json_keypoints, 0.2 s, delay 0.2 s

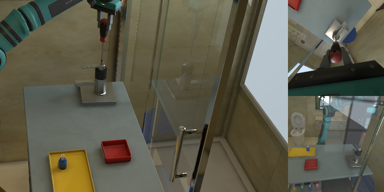R 605 422 1198, 0 0 -100, -89 45 0, 31. Base. Camera 644 -1308 2104, 7 81 -58, 99 -2 11
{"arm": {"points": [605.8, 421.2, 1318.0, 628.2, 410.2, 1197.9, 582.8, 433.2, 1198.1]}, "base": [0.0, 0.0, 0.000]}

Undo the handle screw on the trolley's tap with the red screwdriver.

{"arm": {"points": [606.5, 419.9, 1318.8, 608.5, 399.1, 1198.8, 605.1, 440.5, 1198.8]}, "base": [-0.2, -0.1, 0.000]}
